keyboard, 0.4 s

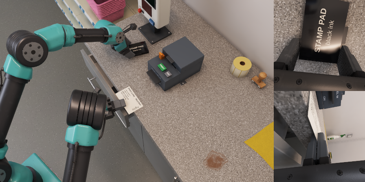R -125 999 532, 96 0 29, 0 -100 0, 0. L -100 980 834, 48 87 12, 25 -1 -97, 74. Camera 1001, -5 86 51, 100 6 0

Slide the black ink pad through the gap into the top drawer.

R> a5 r19 w1 j1 L> a12 r22 s5 j2 x19
